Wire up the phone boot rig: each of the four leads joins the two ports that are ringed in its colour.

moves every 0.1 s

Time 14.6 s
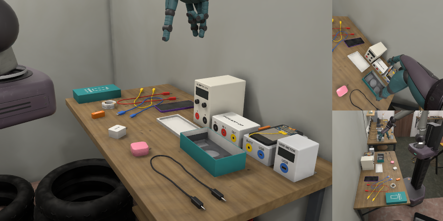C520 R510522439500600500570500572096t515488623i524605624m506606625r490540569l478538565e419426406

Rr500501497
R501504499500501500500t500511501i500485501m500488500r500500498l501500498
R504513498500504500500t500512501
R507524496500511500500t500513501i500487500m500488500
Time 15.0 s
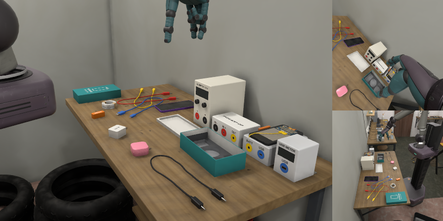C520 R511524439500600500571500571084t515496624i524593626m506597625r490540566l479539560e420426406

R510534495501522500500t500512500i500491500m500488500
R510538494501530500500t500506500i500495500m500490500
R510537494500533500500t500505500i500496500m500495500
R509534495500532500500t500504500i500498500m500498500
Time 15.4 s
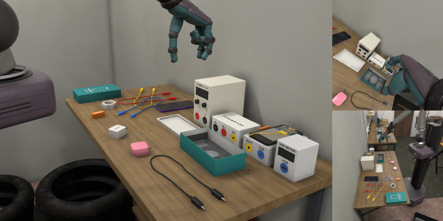C520 R515536438499600501589501546065t515506624i524585625m506586625r490540566l479539560e427427408

R508530497501529500500t501519499i499491500m500493499r500500498l500500498
R508526497501526499500t500506500i500497500m500496500r500501500l500500499
R507525497500525499500t500498500i500502500m501500500r500500501
R507526496500527500500m500503500r500500501l500500501
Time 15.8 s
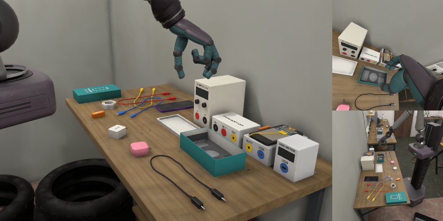C520 R518547437499600502599501514052t515515624i524581626m506582625r490540566l479539559e432430420

R508529496500530500500i500503500e512522571
R510532495500533499500m500501500e511532580
R510536494500536499500e510545589
R511538494500539498500
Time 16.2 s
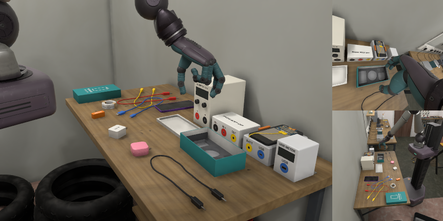C520 R521558435499600502597501476060t515510624i524584626m506584625r490540566l478539560e436439446

R511538495501540498500
R510539495501540498500
R509542495501540499500
R509545495500536499500
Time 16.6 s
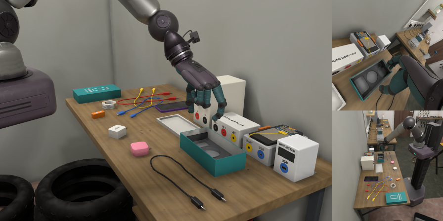C520 R525572434502600503575501434060t515510624i524584626m506584625r490540566l478539560e437465474

R508549495500526499500
R506548495500516500500
R502543495
R498533496
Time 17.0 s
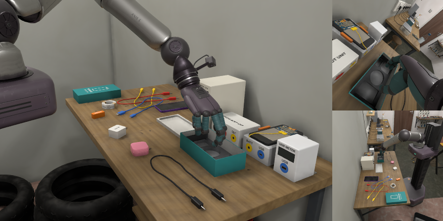C520 R527588433503600502556500417060t515510624i524584626m506584625r490540566l478539560e442485483

R492522496
R486512496
R481505495
R478502496
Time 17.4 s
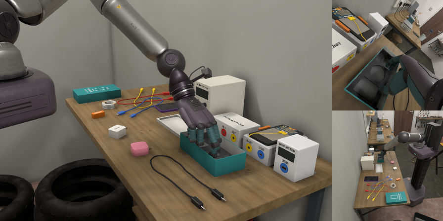C520 R523594432503600502556500417060t515510624i524584626m506584625r490540566l478539560e443488484

R478500496
R478500496
R482499496
R486500497
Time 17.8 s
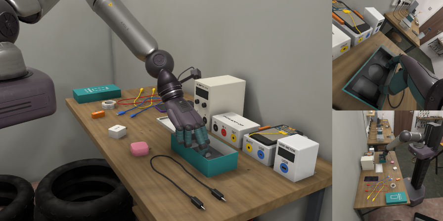C520 R516595430503600502556500417060t515509624i524584626m506584625r490540566l478539560e439485484

R492500498
hold
hold
hold
hold
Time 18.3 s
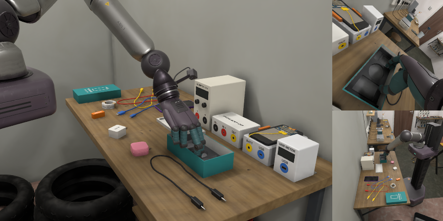C520 R514595430503600502556500417060t515509624i524584626m506584625r490540566l478539560e438485485

hold
R500499498
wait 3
R496500498t500504500i500497500m500496500
R493499498t500512500i500489500m500488500
R494497498i500488500m500488500
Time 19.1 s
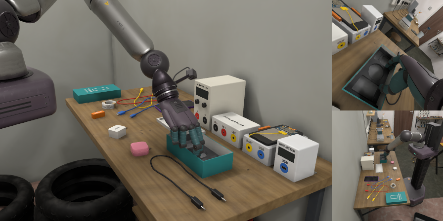C520 R513594430503600502556500417052t516513625i524581626m507580625r490540566l478539560e438484485

R498494499t499511500i500488500m500488500
R502486499t500510500i500492500
R502478498t500508500i500494500m500495500
R504467492500504500500t500504500i500495500m500495500
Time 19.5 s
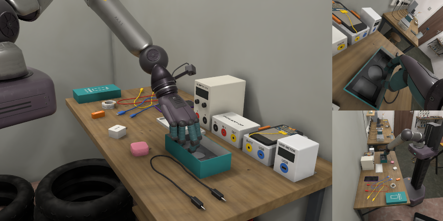C520 R513590429503600502556500417027t515526625i524568626m507568625r490540566l478539560e436481484

R505462486500509499500t500508498i500494499m500495499
R507467481500519500500t502526491i498485496m499486495r500500497l501501498
R507476478500529500500t499500500i500500499m500499500r501500500l501500500
R508486477500535500500t500493502i501504501m500503501r500500501
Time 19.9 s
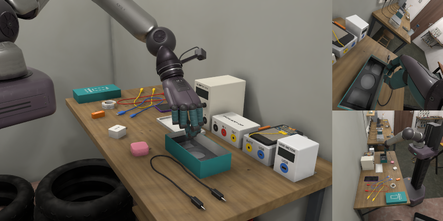C520 R515579424504600502539500408000t516543620i522557623m506558623r490540565l479539559e435480484

R507491476500537500500t499486504i501508502
R507495475500538500500m500503501
R507496474500538500500
R508498474500538500500
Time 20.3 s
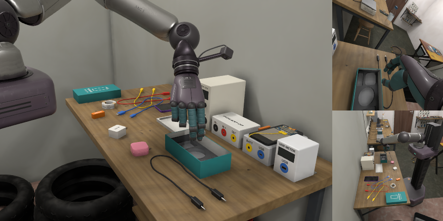C520 R518577416504600500494500400020t515529624i523565625m506565625r490540566l479539560e444489484

R508500474500537500500e542522484
R507501474500537500500e543521480
R507503475500537500500
R507504475501538500500
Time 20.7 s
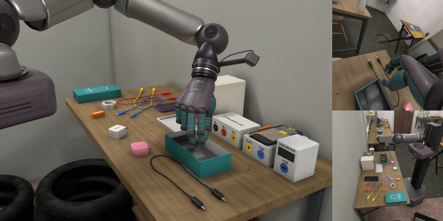C520 R521577407504600498450500413021t515529624i523565625m506565625r490540566l479539560e459496478

R508507475501537500500
R508512475501534500500
R508516475500528500500
R506518479500518500500
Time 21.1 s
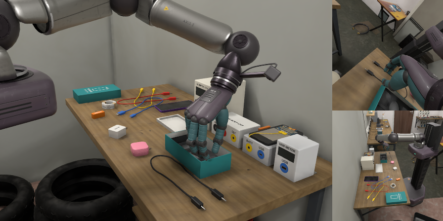C520 R524581399503600496419500441021t515529624i523565625m506565625r490540566l479539560e474501467

R505518484
R502512491
hold
hold
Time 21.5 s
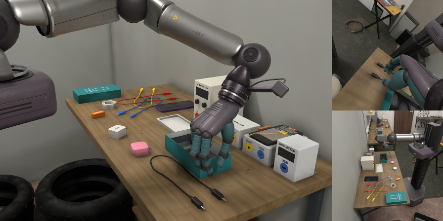C520 R526585395502600496415500447021t515529624i523565625m506565625r490540566l479539560e479504462

R499500500500500500500
hold
R500500499
R500505496
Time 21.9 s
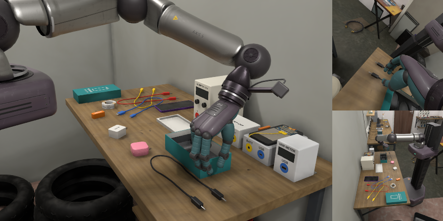C520 R526586395502600496415500447021t515529624i523565625m506565625r490540566l479539560e479505462

R501511493
R502518489e508516492
R503523488501501500500
R502525490
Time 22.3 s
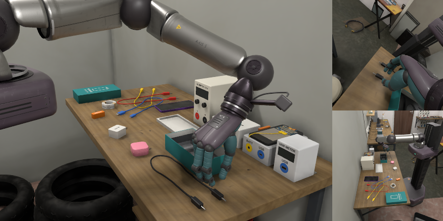C520 R527592391502600497415500448021t515529624i523565625m506565625r490540566l479539560e481509460

R501523493
R500518496
R500512498
R499507499
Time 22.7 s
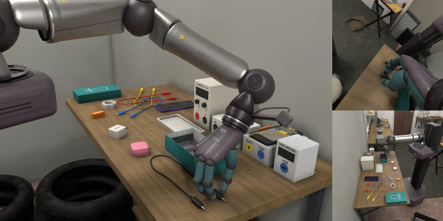C520 R527599390502600497414500448021t515529624i523565625m506565625r490540566l479539560e483513457

hold
R499500500
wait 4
R498499500
hold
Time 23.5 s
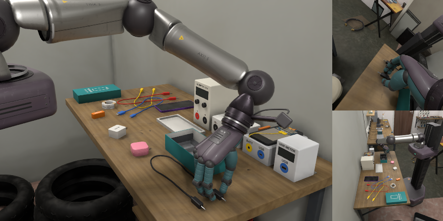C520 R527599390502600497414500448021t515529624i523565625m506565625r490540566l479539560e483513457

hold
R499499500
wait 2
R499500500
R499501500
R499503500
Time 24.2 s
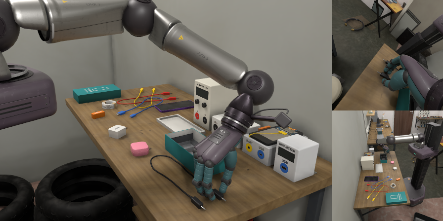C520 R527599390502600497414500448021t515529624i523565625m506565625r490540566l479539560e483513457

R499503499
R499499500
hold
hold
R499500499
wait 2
Rt500502500i500498500m500498500
R500499498t500505500i500495500m500496500
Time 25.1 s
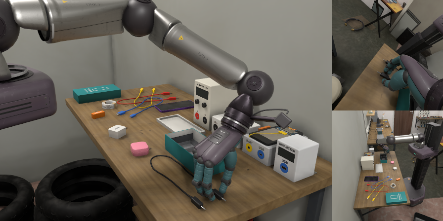C520 R527599390502600497414500448020t515529624i523564625m506564625r490540566l479539560e483513457

hold
Rt500504500i500495500m500496500
Rt500504500i500495500m500496500
R499498500t500504500i500495500m500496500
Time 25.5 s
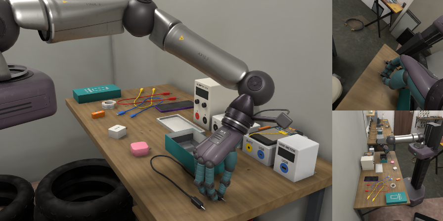C520 R527599390502600497414500448011t515534624i524559626m506559625r490540566l479539560e483513457

R499492500t500499500i500500499m500495500
R499483500t501508497i499496498m500497498r500500499l500500499
R499468502500499500500t502517493i498493497m500494496r500500497l500500498
R498456504t502525490i498489496m499492495l500500497
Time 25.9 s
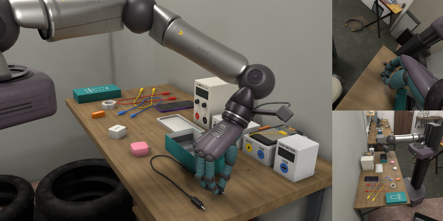C520 R527594390502600497415500448008t515535624i523558625m506558625r490540565l479539559e483510458

R498445506499495499500t502522491r500500497
R497439507498491499500i498488496r500500497l501501497e481469519
R497436508497486498500t502520493r500500497e474469524
R497435509497482498500r500500497l501501498
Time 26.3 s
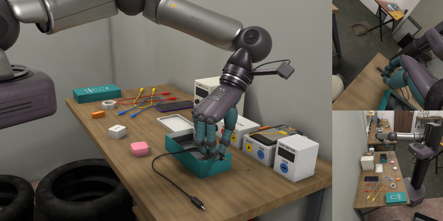C520 R527574393504600495420500440007t515536624i523558625m506558625r490540561l479540555e476498464

R496435510497479497500r500500497l500500498
R495435512496478497500
R495437515496477497500t503521492r500501497l500500498
R494440521496477497500e454469522
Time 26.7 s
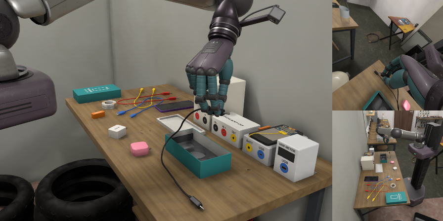C520 R526551397509599493438500421007t515536624i523558625m506558625r490540558l479540553e463485472

R492451532497477496500e447474524
R489465543497477496500r499501499l500501499e442481525
R487485552498477496500e439490526
R487503557498477496500
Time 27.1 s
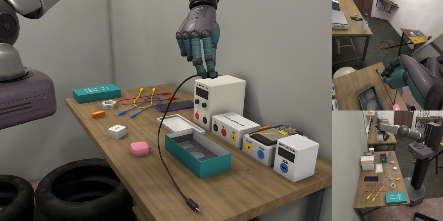C520 R522537410516599494463500407007t515536624i523558625m506558625r490541557l478541552e443477479

R487515559498477495500r500502499l500501499
R487522559499477495500
R487524558500477495500
R487526556500477495500
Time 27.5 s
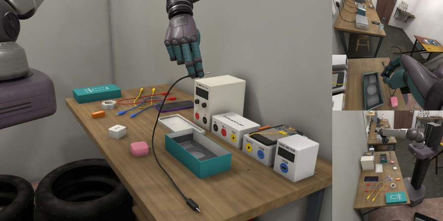C520 R518544432523597498490500400007t515536624i523558625m506558625r490543556l478542551e422479486

R488527555500477495500
R489530555500477495500
R491533553501477495500
R493536551501478495500
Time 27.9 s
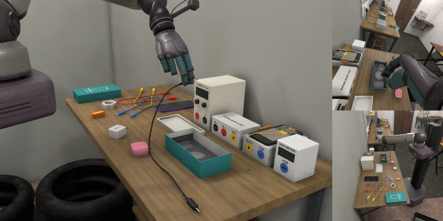C520 R513554452529596505519499402007t515536624i523558625m506558625r490543556l478542551e406482488

R496541546502479496500
R499546541502480496500
R504550533502483497500
R508552525501488498500
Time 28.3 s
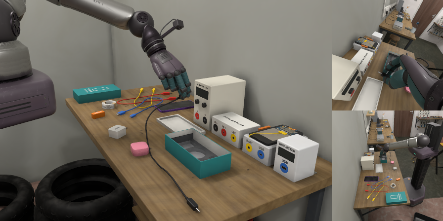C520 R513570468531594514542500409007t515536624i523558625m506558625r490543556l478542551e401488489

R510548516501493499500e512531509
R510543510
R508533505
R507524502
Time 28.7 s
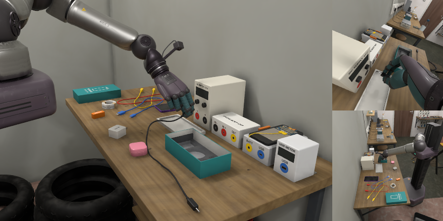C520 R516586473531594516547500412007t515536624i523558625m506558625r490543556l478542551e405499492

R504513500
R502506499
hold
hold
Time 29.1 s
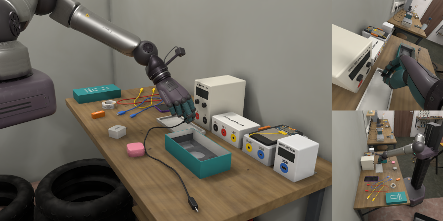C520 R517589473531594516547500412007t515536624i523558625m506558625r490543556l478542551e407501493

hold
hold
hold
R501499498
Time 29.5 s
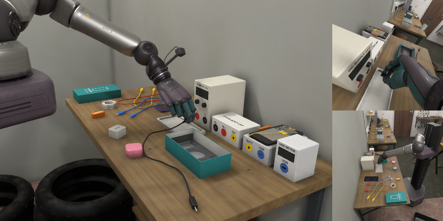C520 R517589473531594516547500412007t515536624i523558625m506558625r490543556l478542551e407501493

hold
hold
hold
hold
